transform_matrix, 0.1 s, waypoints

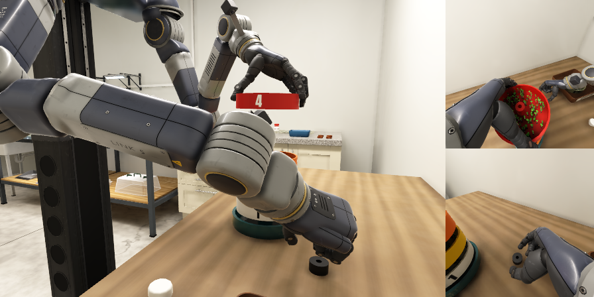R 582 -148 59, -18 56 -81, 95 31 0, 27, tips 15 18 124, 15 75 126, 6 44 74, -10 40 66, -22 39 59. L 472 0 279, 0 -47 -88, -100 0 0, 96, tips 16 25 117, 21 -117 118, 4 -116 120, -12 -112 119, -29 -108 100. Base. Camera 605 -563 268, -38 91 -16, 92 38 -1
right matrix: -0.255 0.950 -0.183 0.582 0.767 0.314 0.559 -0.148 0.588 0.002 -0.809 0.059; gripper: 0.027; thumb: 0.015 0.018 0.124; index: 0.015 0.075 0.126; middle: 0.006 0.044 0.074; ring: -0.010 0.040 0.066; little: -0.022 0.039 0.059
left matrix: 0.002 -1.000 -0.002 0.472 -0.883 -0.001 -0.469 0.000 0.469 0.002 -0.883 0.279; gripper: 0.096; thumb: 0.016 0.025 0.117; index: 0.021 -0.117 0.118; middle: 0.004 -0.116 0.120; ring: -0.012 -0.112 0.119; little: -0.029 -0.108 0.100
base: 0.000 0.000 0.000

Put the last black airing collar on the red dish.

right matrix: -0.255 0.949 -0.183 0.581 0.768 0.314 0.559 -0.148 0.588 0.002 -0.809 0.059; gripper: 0.026; middle: 0.006 0.043 0.073; little: -0.021 0.039 0.059
left matrix: 0.002 -1.000 -0.001 0.471 -0.884 -0.001 -0.468 0.000 0.468 0.002 -0.884 0.274; thumb: 0.013 0.023 0.117; index: 0.020 -0.107 0.122; middle: 0.005 -0.110 0.122; ring: -0.011 -0.108 0.120
